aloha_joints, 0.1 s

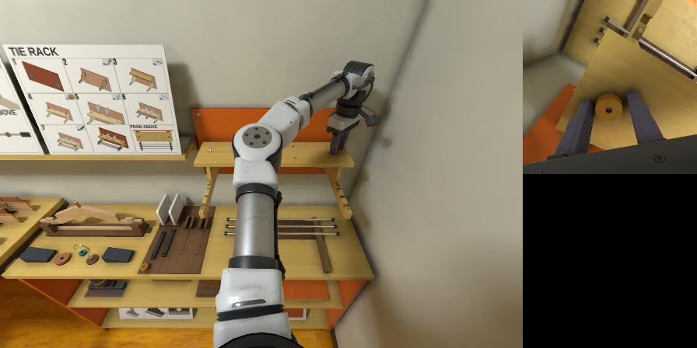R joints -7 107 87 57 -103 -101 -95, 832 -250 371, 1 -1 -100, -68 73 -1, 38. Torso joints 685. Base. Head 0 39. Camera 256 0 732, 78 0 -63, 0 -100 0
[-0.122, 1.866, 1.522, 0.998, -1.790, -1.757, -1.651, 0.35, 0.685, 0.000, 0.000, 0.000, 0.000, 0.682]

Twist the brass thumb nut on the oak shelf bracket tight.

[-0.120, 1.884, 1.554, 0.993, -1.824, -1.742, -2.210, 0.35, 0.685, 0.000, 0.000, 0.000, 0.000, 0.682]
